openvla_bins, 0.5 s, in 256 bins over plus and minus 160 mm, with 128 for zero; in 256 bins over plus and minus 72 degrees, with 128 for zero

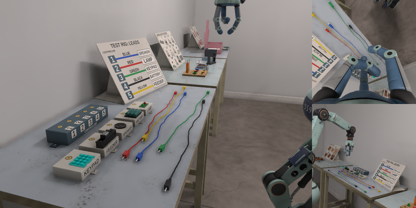R 267 -287 971, 0 94 33, 4 33 -94, 29, tips 0 28 100, 17 10 147, -17 10 147. Base. Camera 378, 0 -94 -33

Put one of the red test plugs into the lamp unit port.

128 128 128 128 128 128 50 128 128 129 128 128 128 128 128 128 163 173 122
